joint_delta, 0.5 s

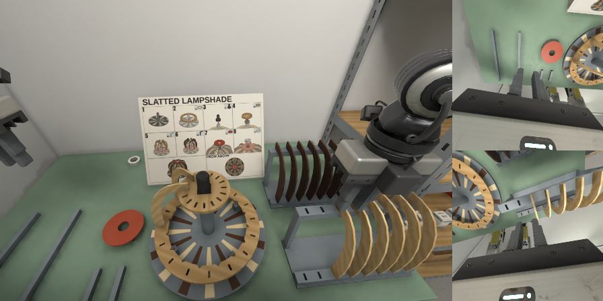R joints 129 57 -119 128 -71 80 62, 334 -208 232, 0 1 -100, 4 -100 -1, 20. L joints 133 79 -119 102 -79 102 21, 379 420 272, 0 0 -100, -2 -100 0, 18. Torso joints 421. Base. Head 2 38. Camera 126 4 506, 78 3 -62, 4 -100 0

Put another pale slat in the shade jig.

R406547453525367448444500 L501499501500500502500500 T499
